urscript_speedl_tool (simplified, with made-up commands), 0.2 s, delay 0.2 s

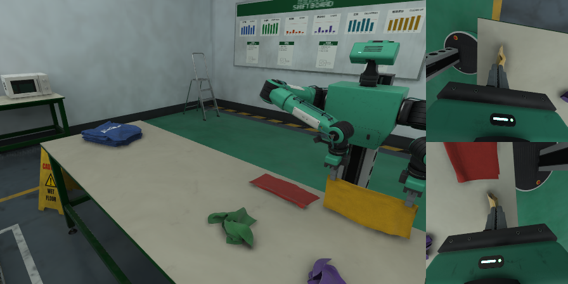R 503 508 885, 12 98 13, 71 -18 69, 2. L 681 504 704, 12 98 12, -70 18 -69, 2. Base. Camera 1459, 0 37 93, 100 0 0

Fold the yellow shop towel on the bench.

right: speedl(in_tool([0.008, 0.152, 0.006, -0.13, 0.01, -0.04]), a=5)
right: rq_move(252)
left: speedl(in_tool([-0.005, -0.159, 0.008, 0.17, -0.03, 0.01]), a=5)
left: rq_move(251)
set_base([0.000, 0.000, 0.00])
